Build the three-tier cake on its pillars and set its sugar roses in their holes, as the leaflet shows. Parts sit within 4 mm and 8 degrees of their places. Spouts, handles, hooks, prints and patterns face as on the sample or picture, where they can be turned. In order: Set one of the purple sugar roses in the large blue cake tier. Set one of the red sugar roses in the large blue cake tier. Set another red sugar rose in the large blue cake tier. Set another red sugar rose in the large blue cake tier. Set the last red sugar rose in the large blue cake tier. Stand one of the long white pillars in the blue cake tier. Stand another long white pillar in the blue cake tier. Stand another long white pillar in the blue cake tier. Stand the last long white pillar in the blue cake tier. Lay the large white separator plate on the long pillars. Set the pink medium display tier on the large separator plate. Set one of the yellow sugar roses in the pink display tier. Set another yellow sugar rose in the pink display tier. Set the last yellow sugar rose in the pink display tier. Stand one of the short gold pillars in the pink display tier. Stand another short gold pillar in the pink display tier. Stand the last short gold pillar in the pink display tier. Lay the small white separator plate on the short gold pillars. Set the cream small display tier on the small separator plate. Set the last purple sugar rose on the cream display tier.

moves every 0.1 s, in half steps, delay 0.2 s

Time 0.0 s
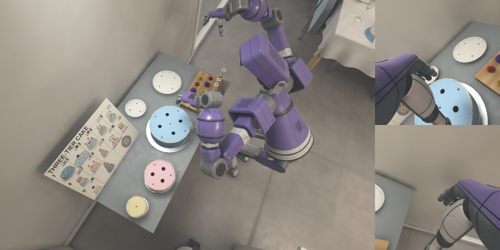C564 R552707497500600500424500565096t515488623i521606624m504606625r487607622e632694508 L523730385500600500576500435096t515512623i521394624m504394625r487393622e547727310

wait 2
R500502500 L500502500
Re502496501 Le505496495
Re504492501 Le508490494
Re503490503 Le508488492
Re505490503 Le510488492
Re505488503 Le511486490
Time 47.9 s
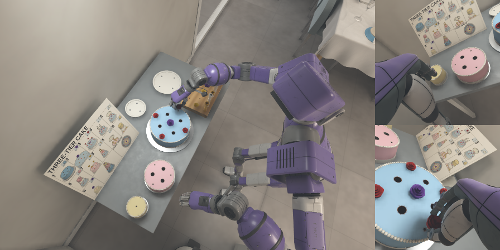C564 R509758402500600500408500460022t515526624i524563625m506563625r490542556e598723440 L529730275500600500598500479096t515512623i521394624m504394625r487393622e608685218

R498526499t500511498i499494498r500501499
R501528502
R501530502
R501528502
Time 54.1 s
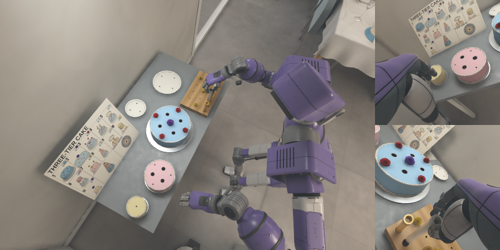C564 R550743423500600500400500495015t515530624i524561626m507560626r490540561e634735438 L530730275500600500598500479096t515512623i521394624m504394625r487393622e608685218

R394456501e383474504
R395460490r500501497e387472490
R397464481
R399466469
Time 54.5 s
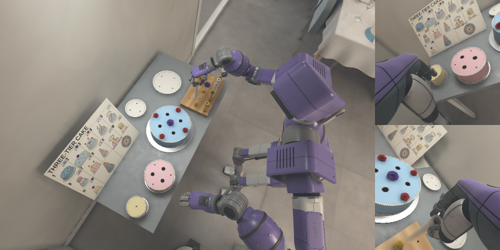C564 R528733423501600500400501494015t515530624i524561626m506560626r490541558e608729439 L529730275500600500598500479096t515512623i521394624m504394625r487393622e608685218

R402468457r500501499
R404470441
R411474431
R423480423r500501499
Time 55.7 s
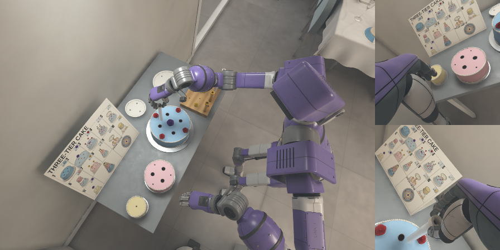C564 R484725378501600500400501495015t515530624i524561626m506560626r490543555e567711412 L529730275500600500598500479096t515512623i521394624m504394625r487393622e608685218

hold
hold
hold
R495516503
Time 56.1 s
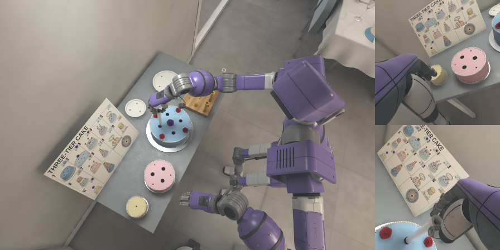C564 R484729376500600500400500494015t515530624i524560626m506560626r490543555e568712411 L529730275500600500598500479096t515512623i521394624m504394625r487393622e608685218

R490530506
R493530504
R498520501
R500514500
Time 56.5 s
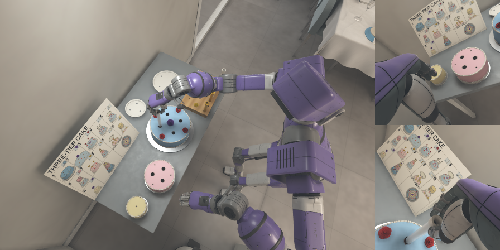C564 R483733377500600500400500494015t515530624i524560626m506560626r490543555e568714411 L529730275500600500598500479096t515512623i521394624m504394625r487393622e608685218

R500512500
hold
hold
hold
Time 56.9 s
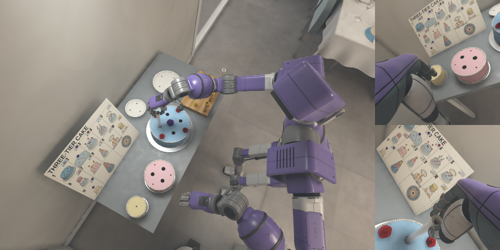C564 R483736377500600500400500494015t515530624i524560626m506560626r490543555e569715410 L529730275500600500598500479096t515512623i521394624m504394625r487393622e608685218

R507512498t502528489i498485494m499486493r500500501
R512524495t503533486i497483493m499483492
R509546496
R504566501
R501576502m501484492
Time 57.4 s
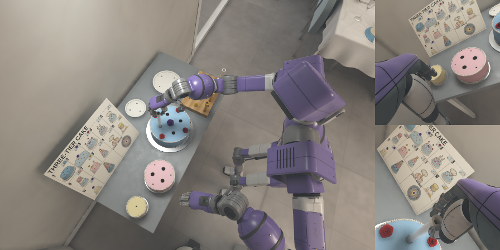C564 R484738376499600500400499494014t514531624i524560625m504559625r490543556e571717410 L530730275500600500598500479096t515512623i521394624m504394625r487393622e608685218

R501578502
R502568501
R502558501
R502538501
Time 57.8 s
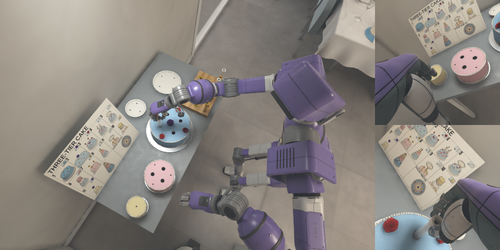C564 R484751376500600500400500494014t514530624i523560625m505559625r490543556e574722410 L530730275500600500598500479096t515512623i521394624m504394625r487393622e608685218

R502522501
hold
hold
R501508502t502518495i499491497m500492497
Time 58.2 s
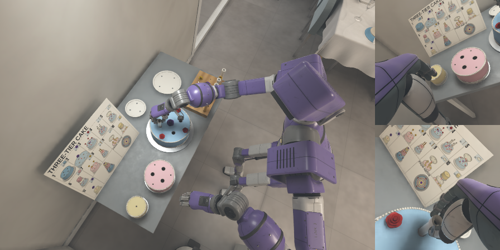C564 R484756376499600500400499494014t514530624i523560625m506559625r490543556e575723409 L530730275500600500598500479096t515512623i521394624m504394625r487393622e608685218

R501504502t500499500i500499500m500499500
R502504501i500501500m500501500
R502500501t500499500i499502500m500501500
R502480501t500499500i499502500m500502500
R505458503t500498500i500502500m500502500
R524444519t500493499i500508499m500510499r500499504
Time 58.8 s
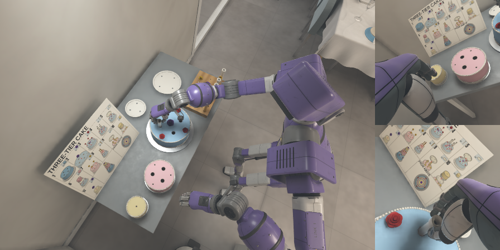C564 R484755376500600500400500494019t514528624i523562626m505561626r490543556e575723409 L529730275500600500598500479096t515512623i521394624m504394625r487393622e608685218

R546442537t500488500i500513500m500514500r500498506e520498551
R566456555t501486500i500516500m501517500r500498507
R579468567t501491500r500499505
R585480568r500499504
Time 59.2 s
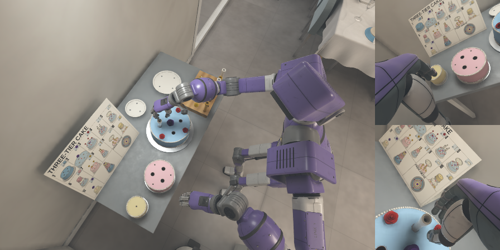C564 R491744382500600500400500494039t514519624i523573625m506573625r490541561e579723419 L529730275500600500598500479096t515512623i521394624m504394625r487393622e608685218

R587484571
R585490570
R587492571
R587494571
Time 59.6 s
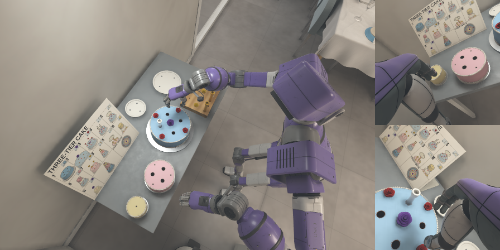C564 R509739396499600500400499495054t515512624i523581625m506581625r490540566e593726433 L529730275500600500598500479096t515512623i521394624m504394625r487393622e608685218

R587498571
R585500570
R587502571
R589504571
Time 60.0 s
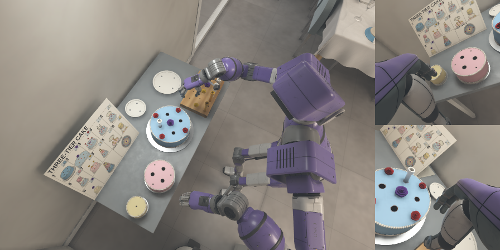C564 R528738412499600500400499495054t515512624i523581625m506581625r490540566e613724446 L529730275500600500598500479096t515512623i521394624m504394625r487393622e608685218

R587506569
R585510568
R583516568
R580526565e609494480
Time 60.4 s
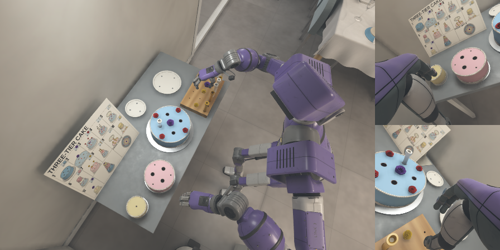C564 R547739427500600500400500494054t515512624i523581625m506581625r490540566e639715456 L529730275500600500598500479096t515512623i521394624m504394625r487393622e608685218

R571538558
R547544540
R522544518
R507528506
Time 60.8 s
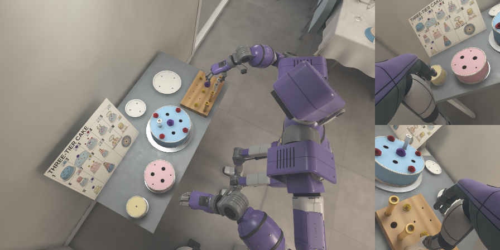C564 R563745439499600500400499494054t515512624i523581625m506581625r490540566e659716450 L529730275500600500598500479096t515512623i521394624m504394625r487393622e608684218

hold
R500502500
hold
hold
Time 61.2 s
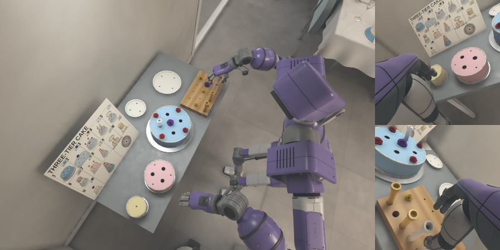C564 R564750441500600500400500494054t515512624i523581625m506581625r490540566e661717448 L529730275500600500598500479096t515512623i521394624m504394625r487393622e608684218

hold
R498518499t500507500i500495500m500494500
R498536499t500512500i500489500m500489500
R498536499t500512500i500488500m500488500
R500526500t500510500i500488500m500488500
R500514500t500509500i500487500m500487500
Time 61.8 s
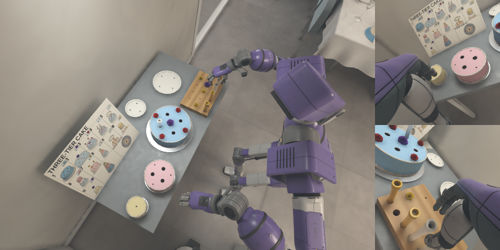C564 R564753441500600500400500494043t515518624i523576626m506576626r490540566e661718447 L529730275500600500598500479096t515512623i521394624m504394625r487393622e608684218

Rt500509500i500489500m500489500
Rt500509500i500494499m500494499
R500498500t500503499i500498499m500499499
R500482500t501511496i499495498m499496497r500501498
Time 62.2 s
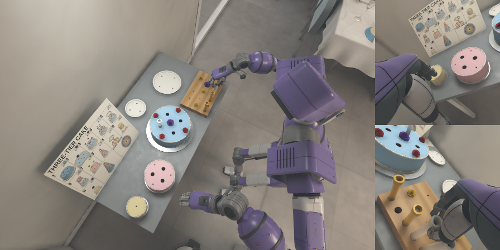C564 R564757441500600500400500495018t515528625i524561626m507561626r490540566e661719446 L529730275500600500598500479096t515512623i521394624m504394625r487393622e608684218

R498460499t502518493i498491496m499491495r500500497
R492444500t502519493i498490496r500500497
R480438499500498500500t502519494i498489496m500490496r500500497
R451440491r500500497
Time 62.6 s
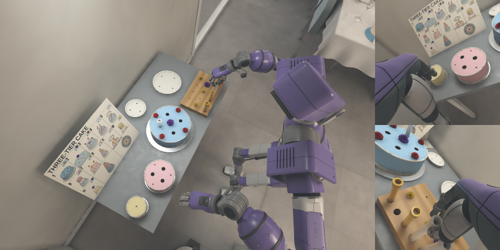C564 R564751441500600500400500495016t515530624i524561625m506561625r490540564e659717449 L529730275500600500598500479096t515512623i521394624m504394625r487393622e608684218

R422446483500496500500r500500497
R411454478500496500500t501519494i498489497r500500497
R417464476499496502500
R416466467499496502500r500501498e395514499
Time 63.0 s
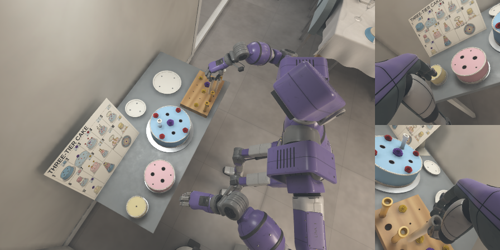C564 R551739438500600500400501492015t516530624i524560625m506560625r490540560e642708459 L529730275500600500598500480096t515512623i521394624m504394625r487393622e608684218

R411468453499496502500e382534479
R408468442499494502500
R413468437499494502500r500501498
R420470429499494502500
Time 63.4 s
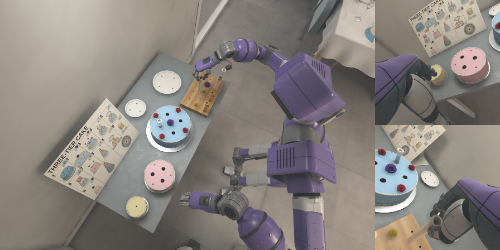C564 R533732430500600500401500489015t516530624i524560626m506560625r490541558e618713456 L529730275500600500598500479096t515512623i521394624m504394625r487393622e608685218

R426472420500494500500
R436476414500494500500
R442478408499494502500
R451482404499496502500
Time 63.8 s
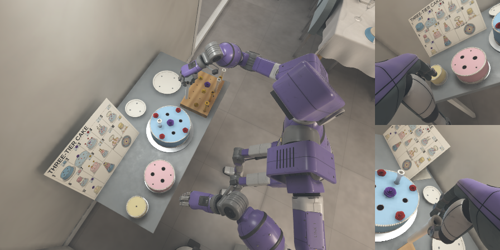C564 R516726414501600500401501484015t516530624i524560626m506560625r490542556e595714445 L529730275500600500598500479096t515512623i521394624m504394625r487393622e608685218

R459484398499494502500
R468488394
R479494395499496502500
R489504396500494500500
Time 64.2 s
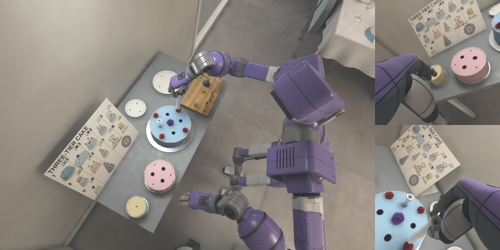C564 R505722392500600500402500480015t516530624i524560626m506560625r490542556e579713432 L529730275500600500598500479096t515512623i521394624m504394625r487393622e608685218

R496514398500494500500
R500526421
R503536459
R502530486
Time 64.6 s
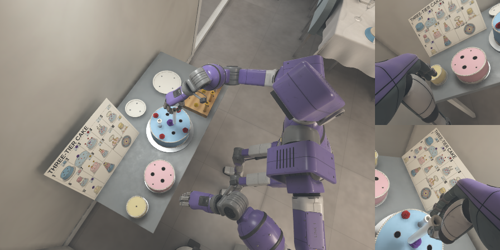C564 R503724370500600500403500477015t516530624i524560626m506560625r490542556e573714420 L529730275500600500598500479096t515512623i521394624m504394625r487393622e608685218

R501514496
hold
hold
R500502500
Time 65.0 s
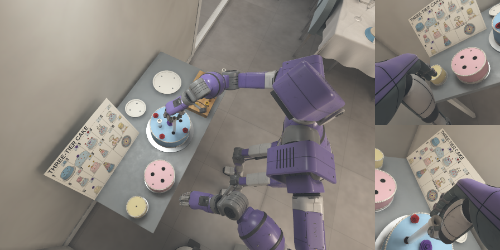C564 R503729367500600500403500477015t516530624i524560626m506560625r490542556e574717419 L529730275500600500598500479096t515512623i521394624m504394625r487393622e608685218

R496516499
R492528498
R495526497
R499520498
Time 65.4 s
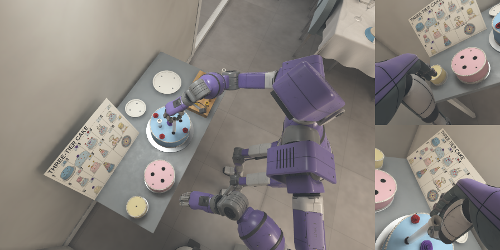C564 R503730367500600500403500477015t516530624i524560626m506560625r490542556e574717419 L529730275500600500598500479096t515512623i521394624m504394625r487393622e608685218

R500516500
R499514502
hold
hold
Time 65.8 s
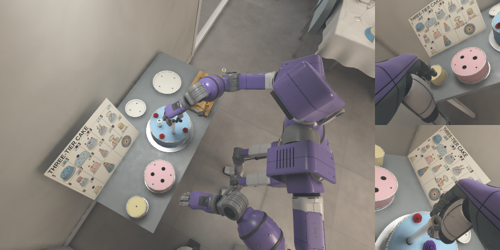C564 R502735366500600500403500477015t516530624i524560626m506560625r490542556e575719418 L529730275500600500598500479096t515512623i521394624m504394625r487393622e608685218

hold
R506512502t502528489i497484494m499487494r500501500
R507526504t503532486i497482492m499484492
R505546503t503533486i497482492m499484493
